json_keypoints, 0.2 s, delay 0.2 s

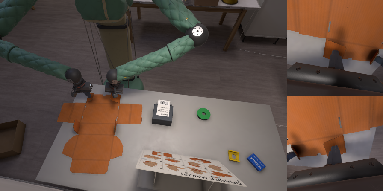R 603 -67 45, 0 15 -99, 1 -99 -15, 0. L 601 108 45, 0 -16 -99, 1 -99 16, 0. Base. Camera 1217 360 959, -57 -5 -82, -5 100 -3
{"right": {"points": [602.8, -85.5, 163.5, 602.7, -57.3, 46.5, 602.9, -77.1, 43.4]}, "left": {"points": [601.5, 127.0, 163.4, 601.3, 98.2, 46.5, 601.0, 118.0, 43.3]}, "base": [0.0, 0.0, 0.000]}

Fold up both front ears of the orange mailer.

{"right": {"points": [603.2, -85.5, 135.6, 602.4, -50.3, 20.4, 602.7, -71.1, 16.0]}, "left": {"points": [601.5, 125.6, 136.3, 601.8, 91.0, 21.0, 601.6, 110.5, 16.8]}}
